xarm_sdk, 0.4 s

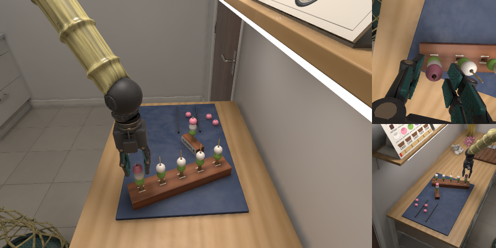R 249 -650 164, -1 0 -100, 43 -91 0, 44. Base. Camera -141 -918 647, 77 23 -59, 29 -96 0
arm.set_servo_cartesian([248.9, -650.4, 163.5, 179.9, 0.4, 25.2])
arm.set_gripper_position(333)
base.move(0.0, 0.0, 0.0)

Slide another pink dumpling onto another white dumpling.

arm.set_servo_cartesian([274.6, -651.8, 203.7, 180.0, 0.4, 25.2])
